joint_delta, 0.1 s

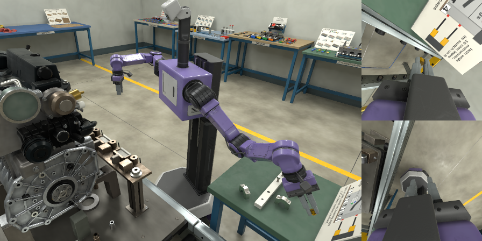R joints 98 109 88 134 53 117 -163, 319 -411 175, 0 0 -100, -50 -86 0, 30. L joints 151 136 92 85 -34 121 -72, 0 855 202, -28 52 -81, -68 48 55, 11. Torso joints 667. Base. Camera 639 1137 823, -40 -77 -49, -90 44 3

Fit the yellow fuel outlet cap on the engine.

R500499500499500500500500 L501495455540500462512489 B500500500
